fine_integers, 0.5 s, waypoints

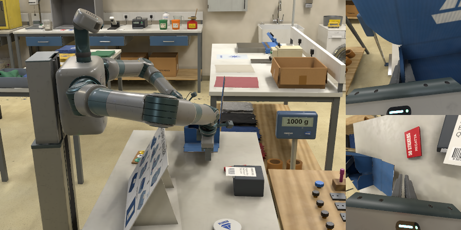R 559 -180 876, 9 48 -87, -16 -86 -48, 9. L 655 254 827, 76 -25 -60, -18 -97 17, 9. Base. Camera 308 -1780 1617, 6 94 -33, 100 -7 -2
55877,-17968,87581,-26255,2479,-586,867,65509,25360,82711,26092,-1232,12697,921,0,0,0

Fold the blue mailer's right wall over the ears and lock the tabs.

57951,-11107,82020,-25251,2195,-681,36,65718,25346,82352,25962,-1422,13314,0,11,-2,1
